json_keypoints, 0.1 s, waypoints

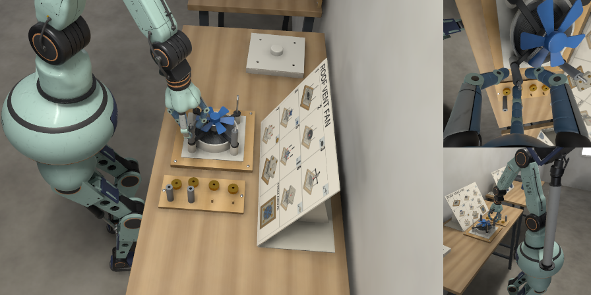R 279 -240 110, 12 -10 -99, 67 -72 16, 33, tips 0 -24 147, 20 12 146, -22 12 147. Base. Camera 160 -1111 1071, 15 62 -77, 98 -22 1
{"arm": {"points": [264.7, -228.1, 228.7, 261.8, -221.2, 106.1, 297.1, -259.2, 114.4], "thumb": [0.0, -24.1, 146.6], "index": [20.4, 12.4, 146.5], "middle": [-21.8, 12.2, 146.8]}, "base": [0.0, 0.0, 0.000]}

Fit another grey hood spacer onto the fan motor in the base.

{"arm": {"points": [264.1, -229.1, 237.7, 261.7, -221.0, 115.1, 297.2, -259.3, 123.3], "thumb": [0.0, -25.0, 146.7], "index": [20.8, 12.6, 146.5], "middle": [-21.3, 11.9, 146.8]}, "base": [0.0, -0.1, 0.000]}
